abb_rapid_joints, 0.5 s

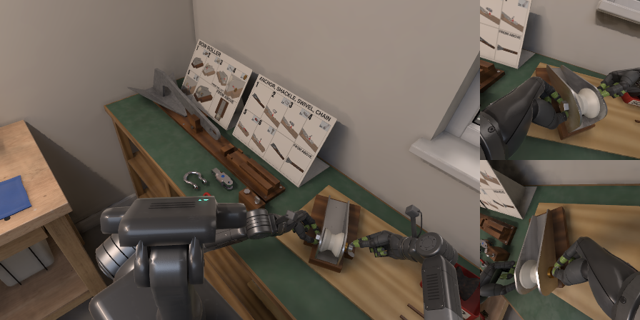R joints 69 24 -63 57 101 -70 40, 571 -47 102, -52 70 -49, 80 20 -57, 0, tips 16 37 124, 17 51 126, 7 45 62, -10 43 56, -22 42 51. L joints 22 23 -31 117 13 -63 85, 508 59 86, 31 -70 -64, -91 -41 0, 9, tips 15 -31 124, 16 -63 126, 7 -46 63, -11 -43 55, -22 -42 50. Torso joints 296. Base. Camera -58 -176 941, 51 52 -69, 72 -69 1
T_ROB_R: MoveAbsJ [69.3,23.9,-63.1,57.1,100.5,-69.9,40.4], vmax, fine, tool0;
T_ROB_R: g_MoveTo 0.0;
T_ROB_R: Set_thumb [15.6,37.4,124.2];
T_ROB_R: Set_index [16.9,51.4,125.6];
T_ROB_R: Set_middle [6.6,45.2,62.4];
T_ROB_R: Set_ring [-10.0,43.0,55.8];
T_ROB_R: Set_little [-21.7,41.6,51.0];
T_ROB_L: MoveAbsJ [21.6,22.9,-31.4,116.5,12.6,-62.6,84.8], vmax, fine, tool0;
T_ROB_L: g_MoveTo 8.9;
T_ROB_L: Set_thumb [15.3,-30.5,124.0];
T_ROB_L: Set_index [15.8,-63.2,125.7];
T_ROB_L: Set_middle [6.8,-45.6,62.8];
T_ROB_L: Set_ring [-10.5,-43.5,55.5];
T_ROB_L: Set_little [-22.0,-42.0,50.2];
Set_torso [296.4];
Set_base [0.0,0.0,0.0];

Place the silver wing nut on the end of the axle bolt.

T_ROB_R: MoveAbsJ [69.1,24.0,-63.1,57.9,100.2,-69.6,41.1], vmax, fine, tool0;
T_ROB_R: Set_thumb [16.2,34.4,124.4];
T_ROB_R: Set_index [16.9,54.3,125.9];
T_ROB_R: Set_middle [6.6,44.5,63.2];
T_ROB_R: Set_ring [-10.1,43.3,55.6];
T_ROB_R: Set_little [-21.0,40.7,51.7];
T_ROB_L: MoveAbsJ [21.6,23.1,-31.3,116.6,12.8,-62.6,84.8], vmax, fine, tool0;
T_ROB_L: g_MoveTo 0.0;
T_ROB_L: Set_thumb [17.8,-58.4,113.1];
T_ROB_L: Set_index [20.4,-37.1,114.8];
T_ROB_L: Set_middle [6.8,-45.6,62.9];
T_ROB_L: Set_ring [-10.7,-43.7,55.3];
T_ROB_L: Set_little [-22.1,-42.0,50.0];
Set_base [0.0,-0.1,0.0];
